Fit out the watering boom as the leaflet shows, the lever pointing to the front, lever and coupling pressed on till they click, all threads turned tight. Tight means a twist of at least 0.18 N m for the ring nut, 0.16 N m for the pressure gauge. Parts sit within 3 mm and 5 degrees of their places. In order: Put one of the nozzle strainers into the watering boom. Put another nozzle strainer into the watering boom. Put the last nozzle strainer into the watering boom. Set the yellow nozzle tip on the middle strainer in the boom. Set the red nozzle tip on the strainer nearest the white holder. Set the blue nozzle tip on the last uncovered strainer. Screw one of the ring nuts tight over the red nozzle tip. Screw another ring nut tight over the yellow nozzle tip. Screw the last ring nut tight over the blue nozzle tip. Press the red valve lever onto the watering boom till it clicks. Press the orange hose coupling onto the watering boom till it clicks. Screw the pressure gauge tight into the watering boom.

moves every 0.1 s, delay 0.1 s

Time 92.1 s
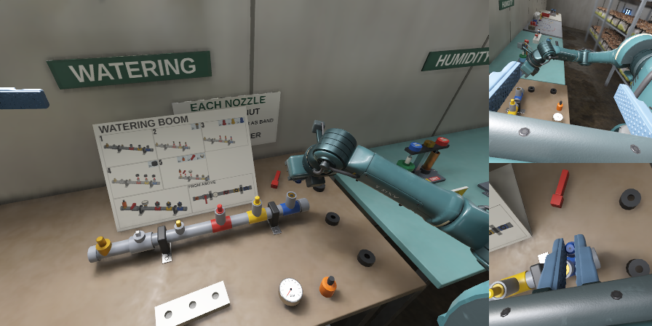C537 R535606370491581559599500515011e602581300 L445529301598506521521499402110e393592256

R493512479499498500500
R494513490
R497508497
hold
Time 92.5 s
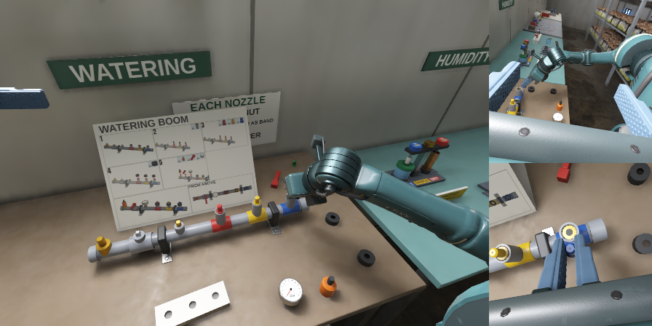C537 R533609360489581558598500518011e604582297 L445529301598506521521499402110e393592256

R500500500
hold
R499500505
R498501512
R497503516
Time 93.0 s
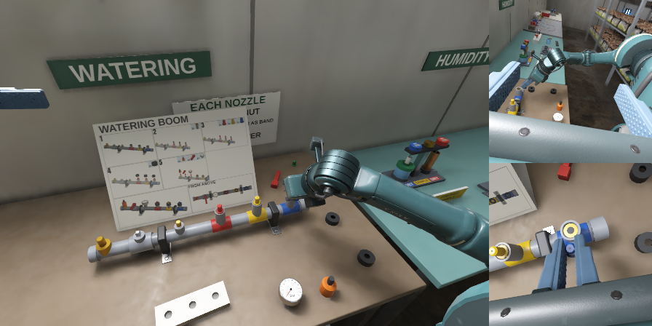C537 R532610361489581558598500518011e603583297 L445529301598506521521500402110e393592256

R497504515
R498504511
R500504505
R500505501
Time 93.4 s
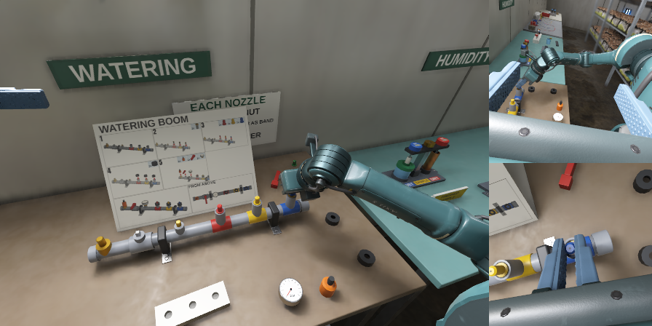C537 R531611366489581557598500518011e600584299 L445529301598506521521499402110e393592256

R500505500
R500505500
R500504500
hold
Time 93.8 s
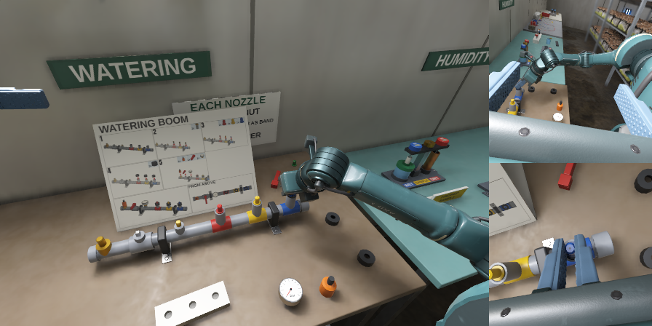C537 R531613367489581558598500518011e600585298 L445529301598506521521499402110e393592256

R500502500
hold
hold
R500501500500500500540
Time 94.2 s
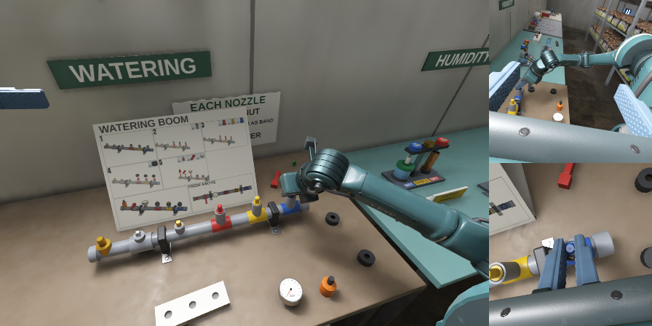C537 R531613367489581558598500518011e600585298 L445529301598506521521500402110e393592256

R500501500500500500540
R500501500500500500540
R500500500500500500537
hold
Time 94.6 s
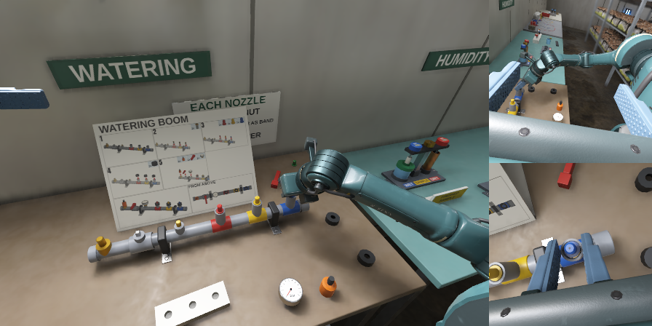C537 R531614367489581558598500518034e600585298 L445529301598506521521499402110e393592256

hold
hold
hold
R500494498
